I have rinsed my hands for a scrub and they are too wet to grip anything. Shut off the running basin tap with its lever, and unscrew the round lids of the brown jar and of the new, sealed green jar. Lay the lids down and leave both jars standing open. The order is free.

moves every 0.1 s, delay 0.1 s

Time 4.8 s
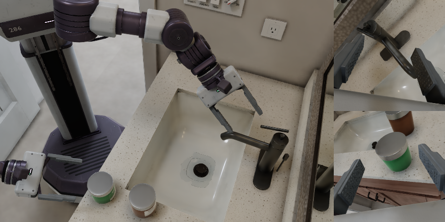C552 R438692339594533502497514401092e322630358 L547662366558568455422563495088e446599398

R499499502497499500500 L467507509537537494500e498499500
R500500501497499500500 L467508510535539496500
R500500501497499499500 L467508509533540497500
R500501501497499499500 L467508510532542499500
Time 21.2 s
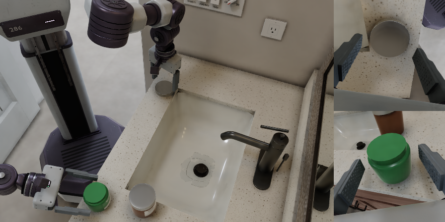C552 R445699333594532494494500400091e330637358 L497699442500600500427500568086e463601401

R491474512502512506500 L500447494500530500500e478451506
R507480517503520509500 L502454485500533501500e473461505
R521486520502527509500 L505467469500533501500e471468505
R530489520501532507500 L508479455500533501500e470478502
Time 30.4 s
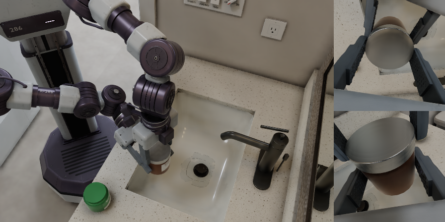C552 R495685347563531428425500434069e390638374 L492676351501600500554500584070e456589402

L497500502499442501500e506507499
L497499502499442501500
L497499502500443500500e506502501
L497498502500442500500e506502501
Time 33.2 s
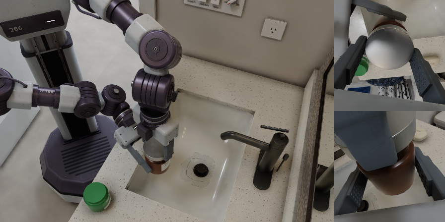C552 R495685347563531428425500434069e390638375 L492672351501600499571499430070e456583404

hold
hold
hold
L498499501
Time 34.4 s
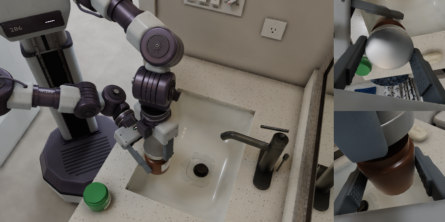C552 R495686347562531428424500435069e389638375 L492668352500600499559499419070e456582405

R489511480500506500500 L505501528501534500500
R485517471500508500500 L508515538501537500500
R482520465500510500500 L510524545500538500500
R482521465500510500500 L511526546500538500500e489513493
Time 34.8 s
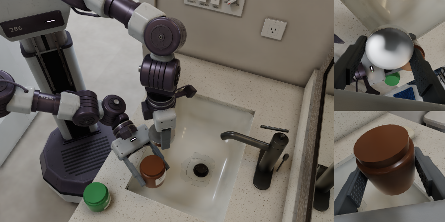C552 R490693335554531422418500443069e389642376 L496673366500600499511499401070e448584402

R484522469500509500500 L512527547500538500500e495512495
R486523476499507499500 L510528548501538499500e500511496
R491521486499504499500 L504529548501538499500
R495518494500502500500 L496529547501538499500
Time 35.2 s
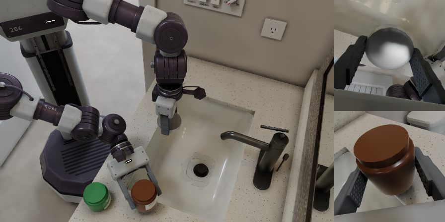C552 R485703324546530416412500452069e390648379 L500685385500600499458499409070e446589400

R497512499500501500500 L489528546500538499500e494518494
R497507501 L483528546500539500500e493514495
L480528546501539500500e495517495
L479528545501538500500e495523494
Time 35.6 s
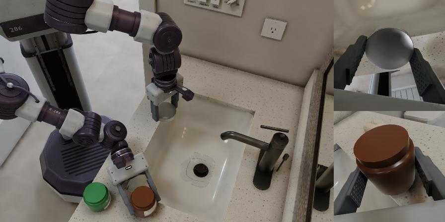C552 R484706324545530416412500453069e392651381 L495697403500600499417500444070e442596398

L480529542501537500500e499525495
L482529538500535500500
L487526528500528500500
L492521517500520500500
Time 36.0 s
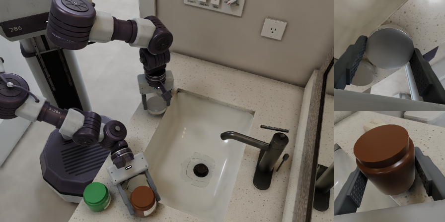C552 R484706324545530416412500453069e392651381 L489709418500600499401500488070e443606396

L496514508500511500500
L498507503
hold
hold
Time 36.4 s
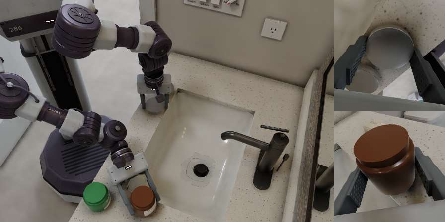C552 R484706324545530416412500453069e392651382 L488713420500600499400500498070e444610396

hold
Le504491501
Le512479504
Le517473506
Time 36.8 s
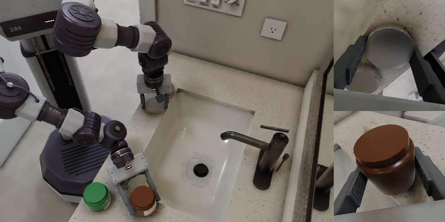C552 R484706324545530416412500453069e392651381 L488713420500600499400500498070e446606397

Le518473507
Le518475508
R499500501500500500523 L499500500500501500516e516480508
L499500500500503500500e510490505
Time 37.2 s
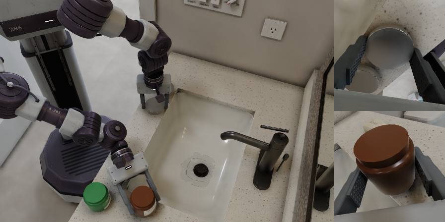C552 R484707324545531416412499452070e392651382 L488713420500600500400500499070e453595400

R499499501 L499500500500503500500e503498501
L499499501500502500500
R497497503 L499497501
R496496505 L499493501
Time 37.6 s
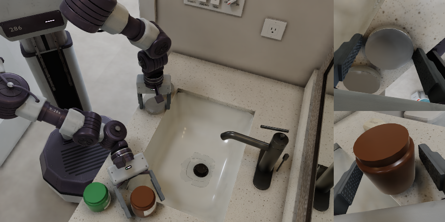C552 R484707324545531416412500452092e392651381 L488713420500600500400500502086e454594400

R493493510 L499483501
R488490518 L498469500
R484486526 L498456500
R481484531 L498448501e484457515
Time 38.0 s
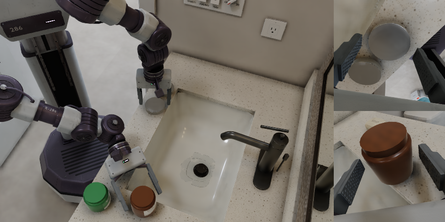C552 R481703331545531416412500452092e387648377 L488702420500600500400500502086e450584403

R480484535 L498446501e483455519
R480485535 L499447501e484455522
R483487530 L499455501e486463521
R487490521 L500467501e489475515
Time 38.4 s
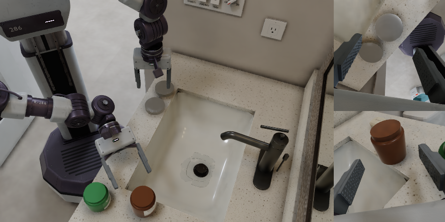C552 R473697345545531416412500452092e382645372 L488680420500600499400500502086e443566412

R492494513 L499481501e493488508
hold
L499498500
hold
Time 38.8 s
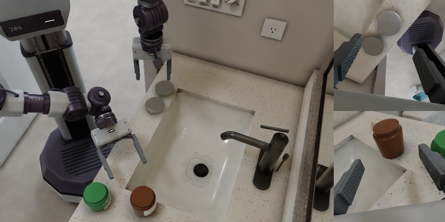C552 R471696348545531416412500452092e382645372 L488676420500600500400500502086e442562414

hold
hold
hold
R499499501
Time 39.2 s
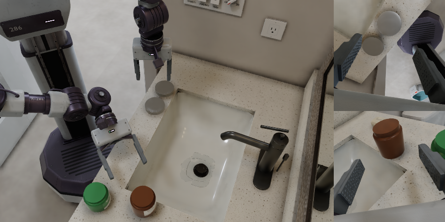C552 R471696348545530416412500453092e382645372 L488676420500600500400500502086e442562414

R499500501
hold
hold
hold
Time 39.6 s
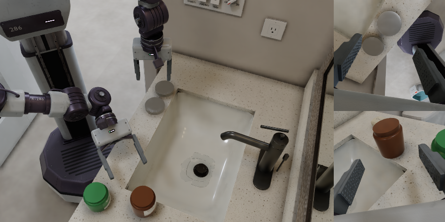C552 R471696348545531416412500453092e382645372 L488676420500600500400500502086e442562414

hold
hold
hold
hold
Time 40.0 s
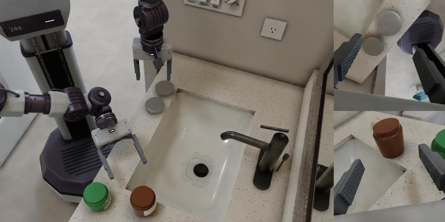C552 R471696348545531416412500453092e382645372 L488676420500600500400500502086e442562414

hold
hold
hold
hold
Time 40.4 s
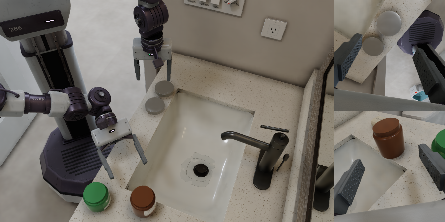C552 R471696348545531416412500453092e382645372 L488676420500600500400500502086e442562414

hold
hold
hold
hold
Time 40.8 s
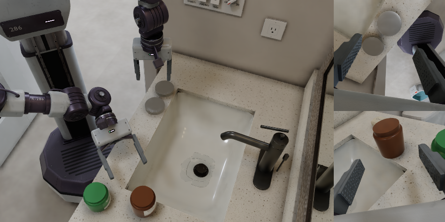C552 R471696348545531416412500453092e382645372 L488676420500600500400500502086e442562414

done
